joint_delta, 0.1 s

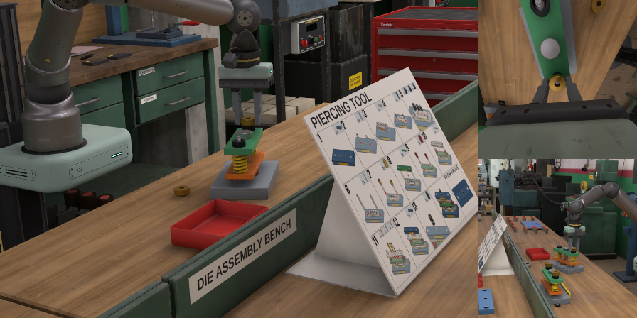R joints -145 -46 -114 91 -44 72 113, 584 64 132, 0 0 -100, -96 -28 0, 33. Torso joints 519. Base. Camera 1499 -1366 552, -53 80 -29, 84 54 -5

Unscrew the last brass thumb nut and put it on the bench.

R518464551498454529258487
